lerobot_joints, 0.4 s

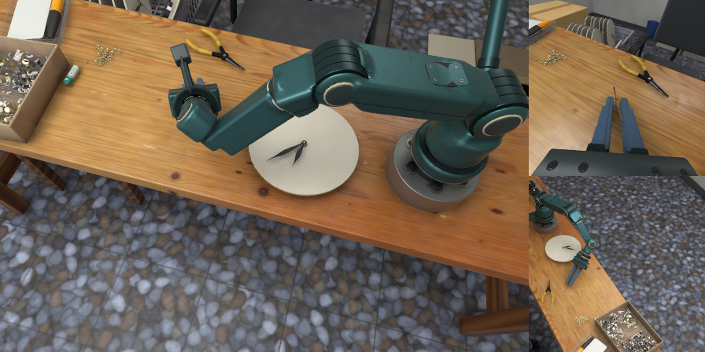R joints -17 69 70 -71 58 -49, 464 -65 742, 36 -73 -58, -90 -45 0, 12. Camera 229 371 1293, 8 -45 -89, -97 -25 4
{"j1.pos": -17.3, "j2.pos": 69.4, "j3.pos": 70.0, "j4.pos": -70.9, "j5.pos": 58.4, "j6.pos": -48.9, "grip.pos": 15}

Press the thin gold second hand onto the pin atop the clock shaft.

{"j1.pos": -15.4, "j2.pos": 71.4, "j3.pos": 66.3, "j4.pos": -70.9, "j5.pos": 58.0, "j6.pos": -51.2, "grip.pos": 15}
